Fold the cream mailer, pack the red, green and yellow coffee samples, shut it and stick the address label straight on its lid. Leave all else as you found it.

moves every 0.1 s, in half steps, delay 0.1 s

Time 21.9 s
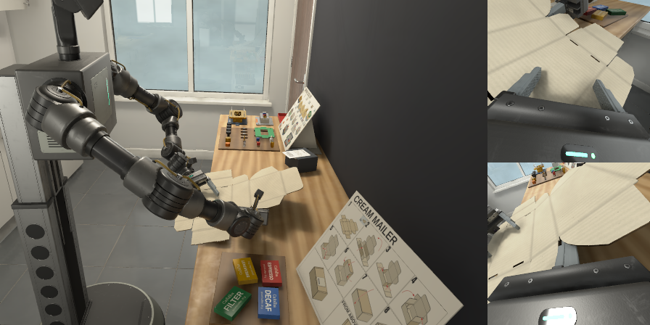C524 R514677538513534593599500486000e455614450 L468683563559539429420514441101e414628666

L501516501500500535500
L502520504500500538500
L500524506500500533500
L499526504501500525500
hold
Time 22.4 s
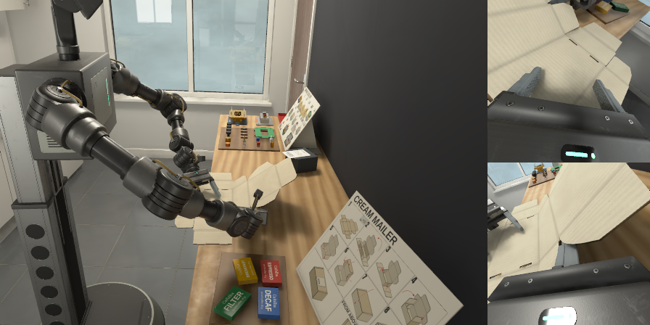C524 R514677539513535593599500486000e455614450 L469684563549550429419495441100e420620667

hold
L493526504
hold
R504498498500500500522
R504492501503498500500
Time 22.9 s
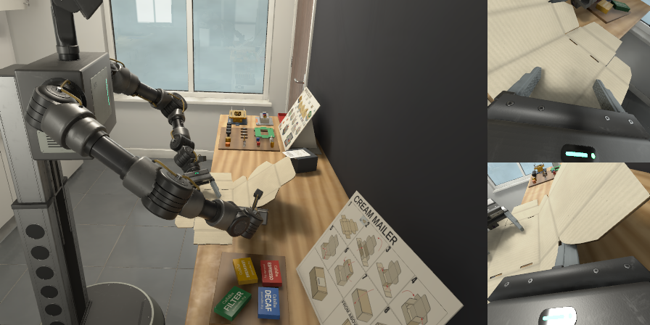C524 R514677539513535593599500486000e455614450 L469684563549551429419496441100e420620667

R504482504504494501530
R499478507504490501500
R496476510504488501537
R489474512506486500500
R478472512506484500540
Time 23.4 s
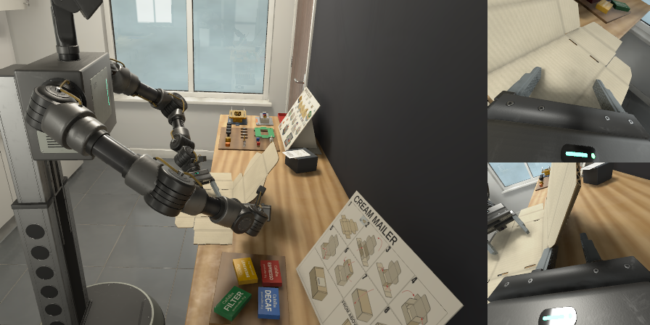C524 R514671539505531595600499494057e456611451 L469684563549551429419496441100e420620667

R469478512504484501527
R465488511503488503521
R461496510497492503500
R459502508494496503500
R461504510492500503500
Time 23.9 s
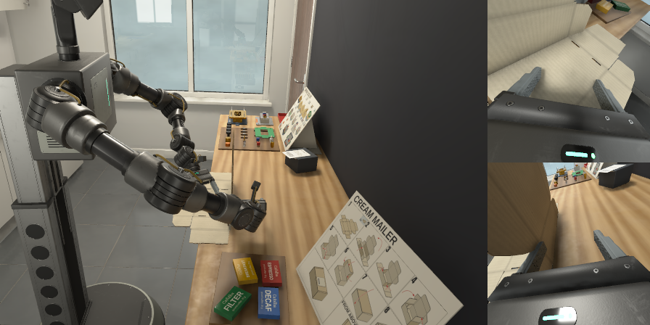C524 R505669540497531595600498504092e456608448 L469684563549551429419496441101e420620667

R466508510486500503500
R472510509486500503500
R480512509489502503493
R500504506
R526492502502500504465
